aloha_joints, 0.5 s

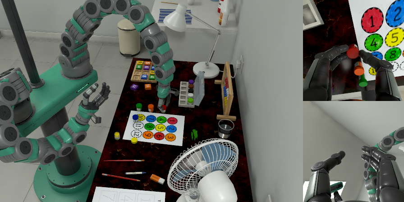R joints 6 21 30 35 53 34 1, 492 -54 1110, 28 53 80, 9 82 -57, 39, tips 0 -29 145, 12 28 147, -12 28 147. L joints -4 13 14 24 -30 15 105, 598 283 790, 0 0 -100, 12 -99 0, 23, tips 0 20 144, 12 -20 146, -12 -20 146. Camera 1146 -693 1826, -40 63 -67, 84 54 0
[-0.061, 0.220, 0.239, 0.426, -0.532, 0.265, 1.840, 0.18, 0.000, 0.020, 0.144, 0.012, -0.020, 0.146, -0.012, -0.020, 0.146, 0.111, 0.360, 0.528, 0.614, 0.918, 0.599, 0.018, 0.31, 0.000, -0.029, 0.145, 0.012, 0.028, 0.147, -0.012, 0.028, 0.147]

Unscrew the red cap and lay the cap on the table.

[-0.061, 0.220, 0.239, 0.426, -0.532, 0.265, 1.840, 0.05, 0.000, -0.009, 0.130, 0.012, 0.003, 0.136, -0.012, 0.005, 0.136, 0.111, 0.360, 0.528, 0.614, 0.918, 0.599, 0.018, 0.32, 0.000, -0.029, 0.145, 0.012, 0.028, 0.146, -0.012, 0.028, 0.146]
